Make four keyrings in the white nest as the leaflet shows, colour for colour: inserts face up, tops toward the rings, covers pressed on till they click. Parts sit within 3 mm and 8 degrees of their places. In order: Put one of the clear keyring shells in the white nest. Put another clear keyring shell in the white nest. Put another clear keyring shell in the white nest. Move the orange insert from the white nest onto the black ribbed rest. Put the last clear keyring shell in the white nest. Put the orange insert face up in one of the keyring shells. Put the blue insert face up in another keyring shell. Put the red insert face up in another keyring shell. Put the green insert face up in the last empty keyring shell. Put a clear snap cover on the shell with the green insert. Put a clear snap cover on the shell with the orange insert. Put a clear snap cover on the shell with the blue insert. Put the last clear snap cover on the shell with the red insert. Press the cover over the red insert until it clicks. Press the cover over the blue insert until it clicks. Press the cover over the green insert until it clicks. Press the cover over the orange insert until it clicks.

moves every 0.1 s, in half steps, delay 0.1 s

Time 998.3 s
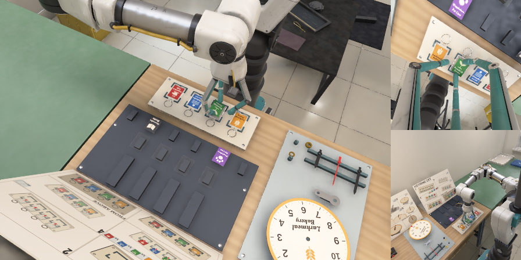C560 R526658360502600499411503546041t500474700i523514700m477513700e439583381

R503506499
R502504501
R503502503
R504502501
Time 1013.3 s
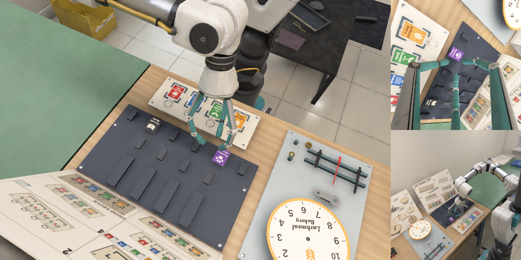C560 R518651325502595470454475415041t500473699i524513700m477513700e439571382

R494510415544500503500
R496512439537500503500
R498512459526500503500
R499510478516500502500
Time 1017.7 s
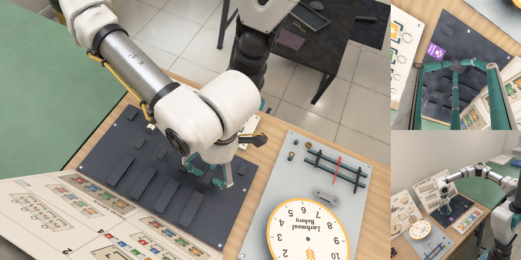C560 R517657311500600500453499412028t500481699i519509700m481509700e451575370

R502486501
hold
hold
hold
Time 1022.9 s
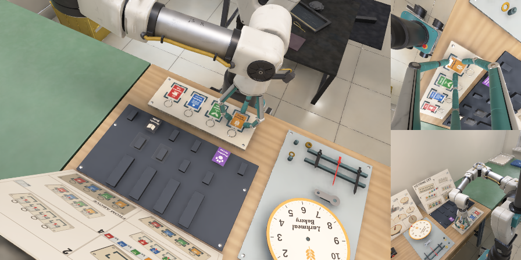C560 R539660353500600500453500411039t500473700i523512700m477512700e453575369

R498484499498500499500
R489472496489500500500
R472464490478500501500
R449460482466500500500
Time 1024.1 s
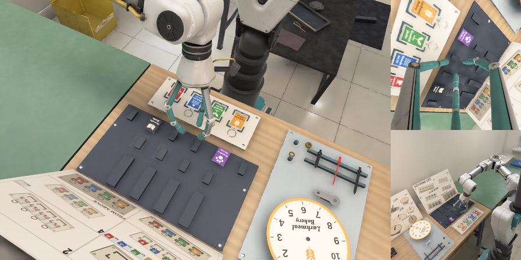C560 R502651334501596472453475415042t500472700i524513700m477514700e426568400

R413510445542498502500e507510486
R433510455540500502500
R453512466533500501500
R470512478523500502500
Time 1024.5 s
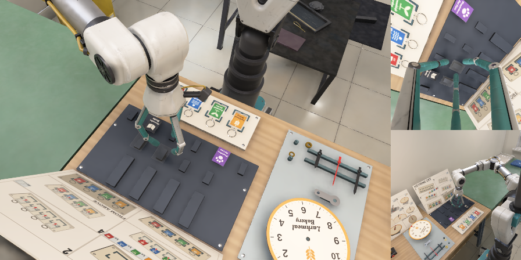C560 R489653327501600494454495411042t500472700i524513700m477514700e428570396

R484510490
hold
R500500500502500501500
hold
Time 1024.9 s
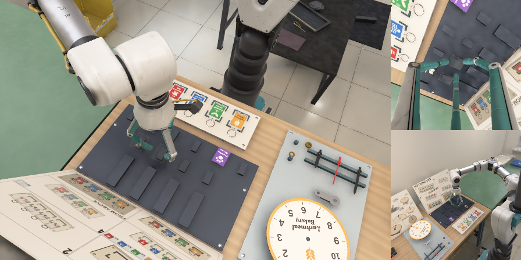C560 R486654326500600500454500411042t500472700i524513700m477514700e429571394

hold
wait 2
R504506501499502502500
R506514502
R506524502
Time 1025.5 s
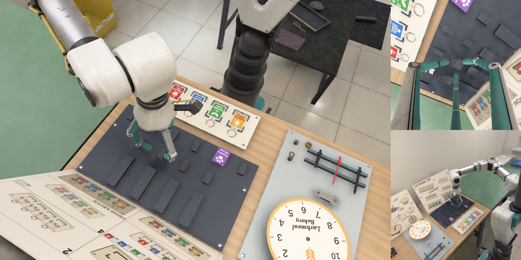C560 R486655326500600500454500411042t500472700i524513700m477514700e430571393

R504528501498502499500
R502524501
R501520503
R502512501500500500500
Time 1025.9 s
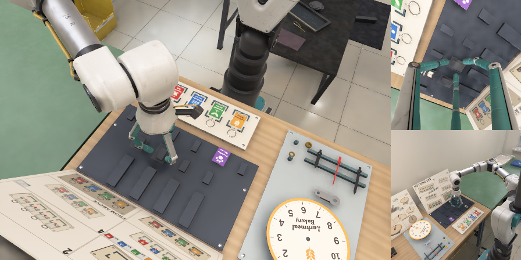C560 R486660326500600500453500412042t500472700i524513700m477514700e429574394

hold
hold
hold
hold
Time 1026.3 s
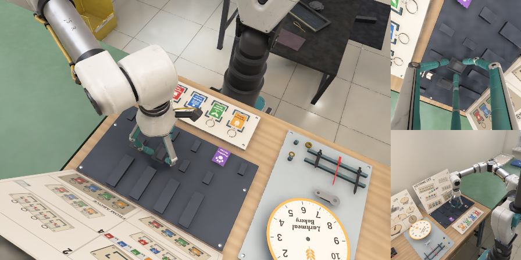C560 R486661326500600500453500412042t500472700i524513700m477514700e429574393

Rt500506500i495498500m505496500
Rt500511500i490495500m509494500
Rt500504499i494497498m506496498
Rt500503498i494496497m507496497
Rt500504498i491495497m509496497
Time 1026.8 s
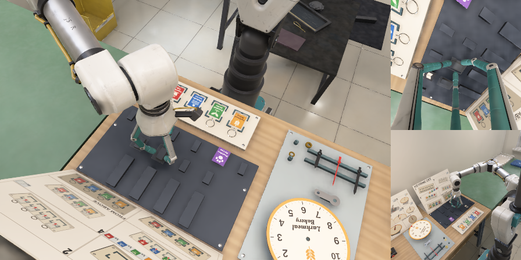C560 R486661326500600500453500412030t500480698i520510699m481509699e429574393

hold
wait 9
R502496501
R502492501
R504486501
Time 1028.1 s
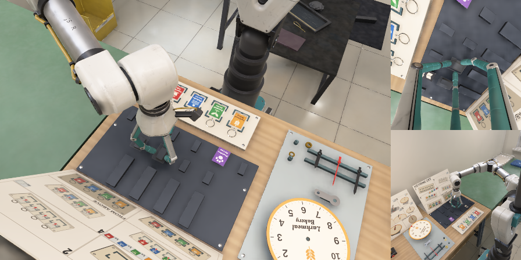C560 R486661326500600500453500412029t500480698i520509699m481509699e429574393

R504478501
R504472501
R502472501
R502474501
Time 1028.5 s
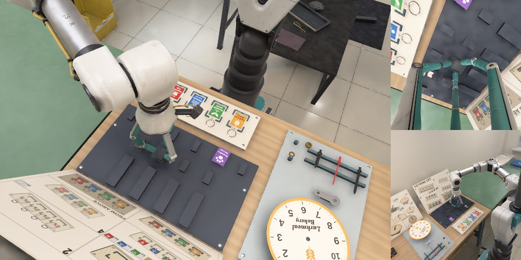C560 R486657327500600500453500412029t500481698i520509699m481509699e429572394

R502480501
R504486501
hold
hold
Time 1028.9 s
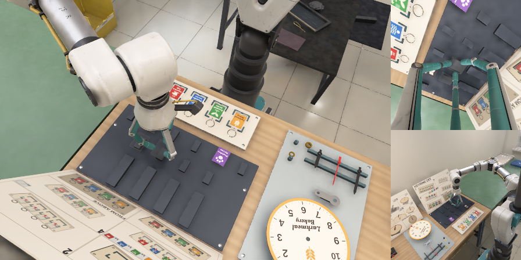C560 R486655327500600500453500412029t500481698i520509699m481509699e429571394

R503496499
hold
hold
hold
R507492511496500501500
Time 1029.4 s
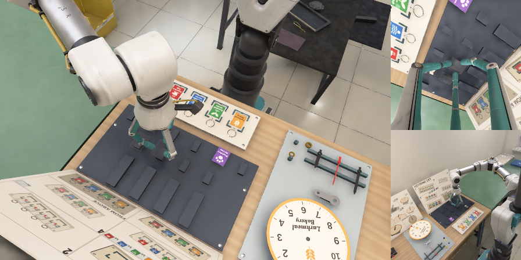C560 R486654326500600500453500412029t500481698i520509699m481509699e429571394

R512488521489500502500
R521484542478500503500
R531484562471500504500
R542486583466500505500e466484564
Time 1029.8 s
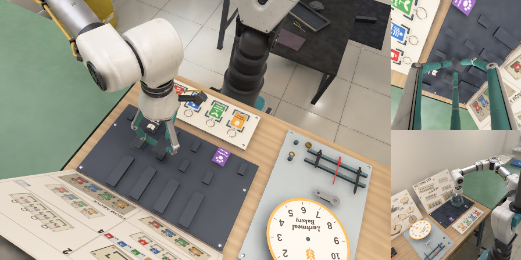C560 R489653331499599490453490412029t500481698i520509699m481509699e426570399

R553488602469500504500e472480560
R561492615478500503500
R565498621491498501500
R564504617509498499500
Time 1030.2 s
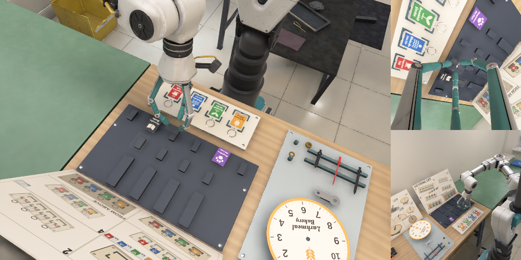C560 R498651348497597475454476415029t500481698i520509699m481509699e423567406

R558510606525500496500
R551516589536500496500e513508469
R543522571537500496500
R532524548531500496500
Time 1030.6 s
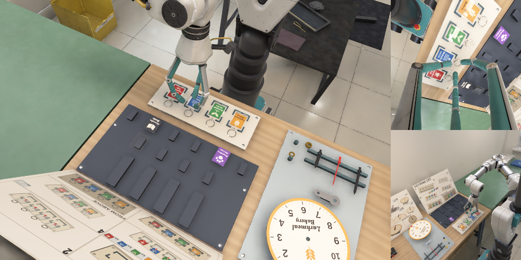C560 R506654365499599490453490412029t500481698i520509699m481509699e425567401

R521526531522500497500
R511520517
R505512508
hold
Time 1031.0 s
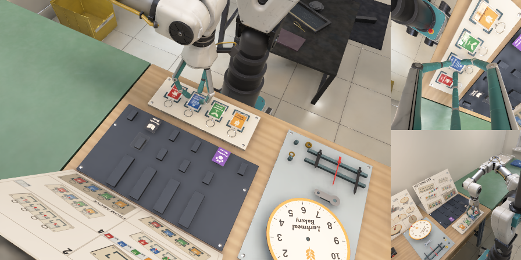C560 R509658369500600500453500412029t500481698i520509699m481509699e427570398

hold
R502500501
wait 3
R502502501
R502506501
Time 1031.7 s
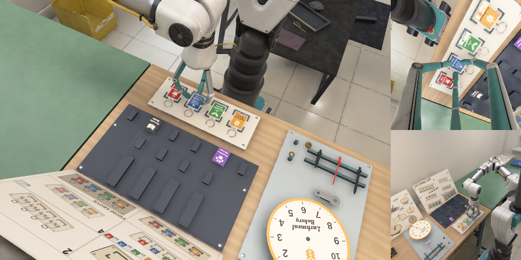C560 R508658369500600500453500412029t500481698i520509699m481509699e427571398

R502510501
R504508501
R504506501
R504504499
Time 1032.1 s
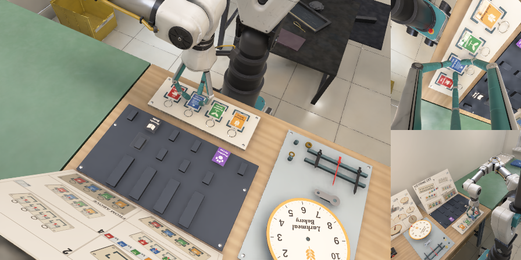C560 R508660369500600500453500412029t500481698i520509699m481509699e427572398

hold
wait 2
R502500501
Rt500497500i502501500m498501500
Rt500498500
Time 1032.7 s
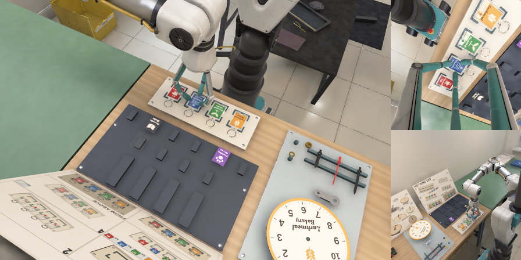C560 R509660369500600500453500412029t500481698i520509699m481509699e427572398

hold
Rt500497500i502502500m497502500
Ri503502500
Ri503502500m497502500
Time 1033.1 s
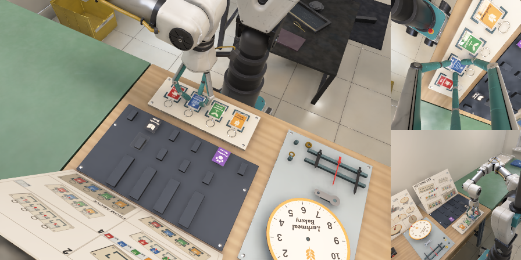C560 R509660369500600500453500412033t500477698i521510699m479510699e427572398

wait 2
Rt500499501m500501501
Rt500498501i500501501
Rt500498501
Rm500501499
Ri499501500m500501500
hold
R502496501t500499500i500501499m499501500
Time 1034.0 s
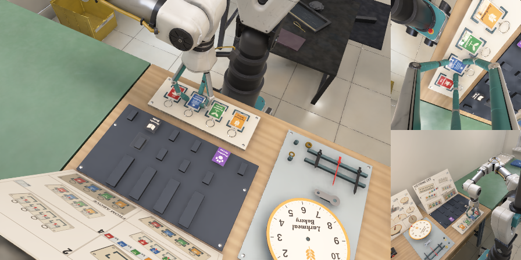C560 R508660369500600500453500412040t500474699i523513700m477513700e427572398

R501488498i501500500
R499480497497500501500t500499500
R489468490491500501500
R477462481484500503500
R457460465477498505500
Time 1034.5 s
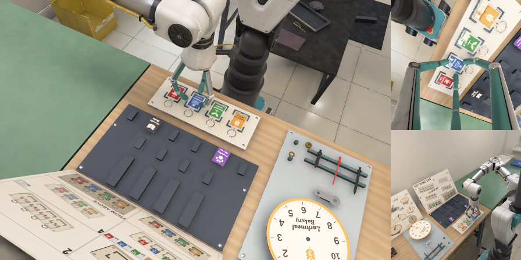C560 R507657368500600497453497412042t500473699i524513700m476514699e425570401

R441462451472498507500
R429470436474498508500e467484573
R420478427478500507500e470490570
R414486420488500504500
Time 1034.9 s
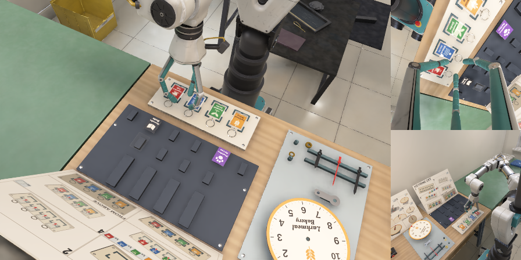C560 R497651359497598483455483413042t500473699i524513700m476514699e421566411

R411494417499498502500
R413500418511498498500
R418506420520498497500
R430508428523500495500
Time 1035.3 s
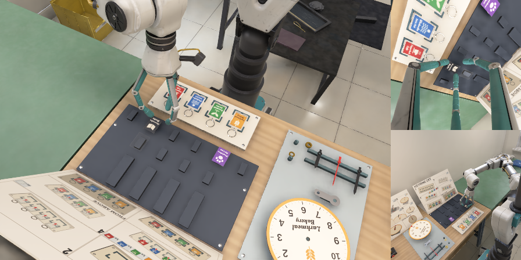C560 R482651345497599483455484412042t500473699i524513700m476514699e419569415

R443512441525500496500
R460512458520500497500
R472514471516500497500
R485510482509500499500e505502485
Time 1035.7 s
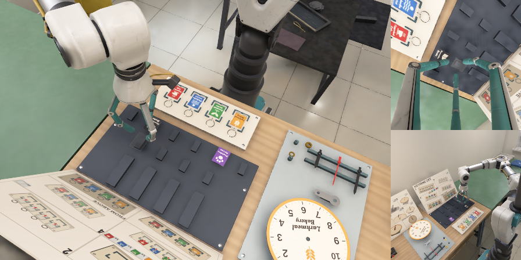C560 R473653336500600497455497411042t500473699i524513700m476514699e421571409

R495506492
hold
hold
hold
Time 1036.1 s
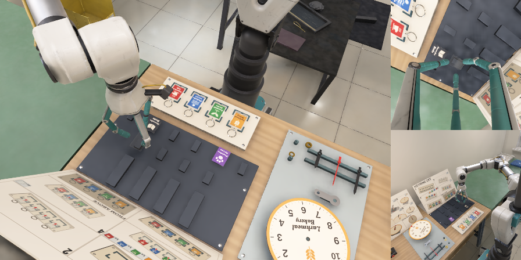C560 R471654335500600500455500411042t500473699i524513700m476514699e422570408

R504506501
R504516499500502500500
R504526501
R503528499
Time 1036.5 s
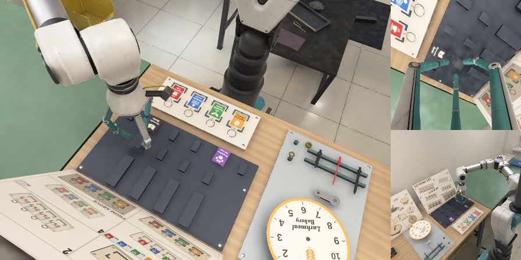C560 R471657335500600500455500411042t500473699i524513700m476514699e422571407

R502524501
R502518501
R504510501
R504506501
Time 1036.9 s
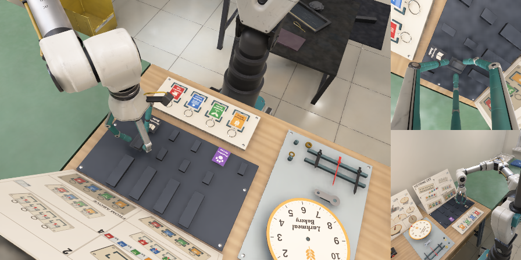C560 R471660335500600500454500411042t500473699i524513700m476514699e422573407

hold
hold
hold
R502498501t500503500i497499500m502499500
Rt500508500i492496500m507496500
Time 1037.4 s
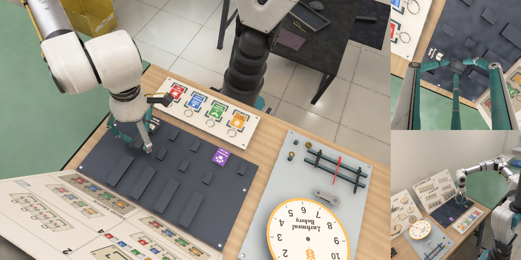C560 R471661335500600500454500411041t500474699i523513700m476514699e422574407

Rt500501500i498499500m501499500
Rt500504498i493496497m506496498
Rt500504498i493496497m506496498
Rt500506499i493496498m507496498
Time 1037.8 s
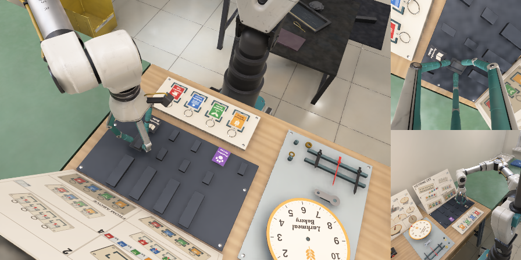C560 R471661335500600500454500411031t500479698i519510698m480510699e422574407

Rt500503500
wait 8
R502496501
R502494501
R502488501
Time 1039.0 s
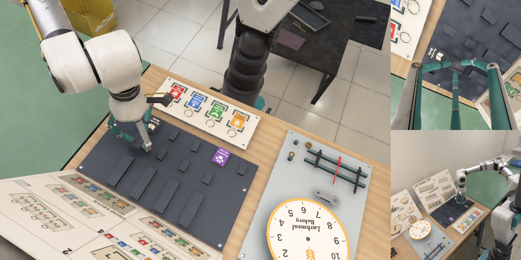C560 R471661335500600500454500411030t500480698i519510699m480510699e422574407

R504482501
R504476501
R504472499
R503472499
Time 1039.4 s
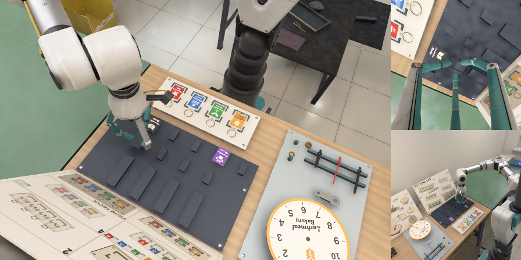C560 R471658335500600500454500411030t500480698i519510699m480510699e422572408

R503476499
R502482501
hold
hold
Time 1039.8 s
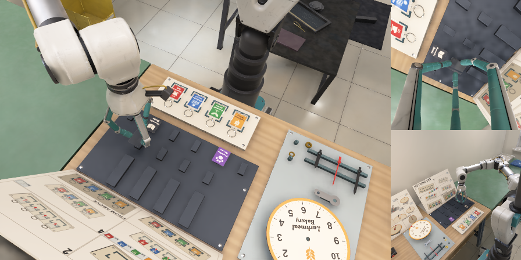C560 R471655335500600500454500411030t500480698i519510699m480510699e422571408

hold
hold
R507492509497500501500
R512486519492500504500
R523482538485500505500
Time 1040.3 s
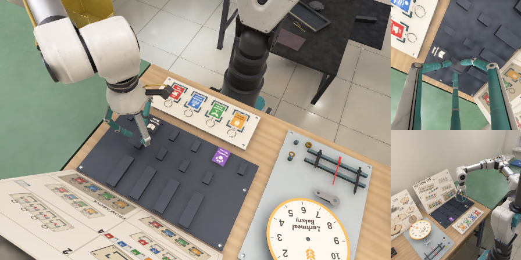C560 R472654336500600499454499411030t500480698i519510699m480510699e421571409

R532482558478500507500
R543486581476500508500e478484567
R552488597476500506500
R559492613
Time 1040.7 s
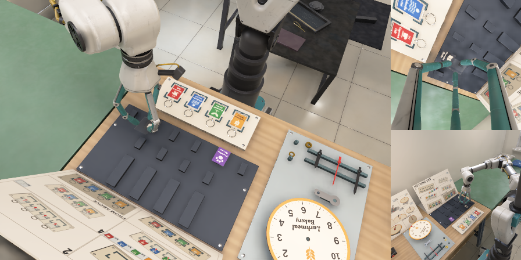C560 R477652346495599486455485412029t500480698i519509699m480510699e418568418

R565496619
R564504617507500498500
R559508606517502495500e497504508
R551516589526502492500e500506494
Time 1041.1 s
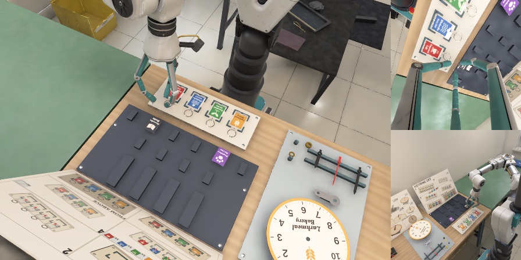C560 R487652365495599485454485412029t500480698i519509699m480510699e417568423

R541522570528500493500
R529526549524500494500
R521526531517500495500
R511520517
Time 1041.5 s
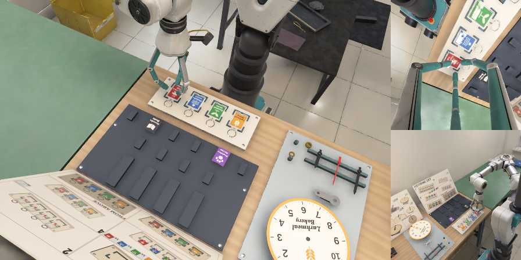C560 R493656376499600498454498411029t500480698i519509699m480510699e418570419

hold
R503504503
R504500501
hold
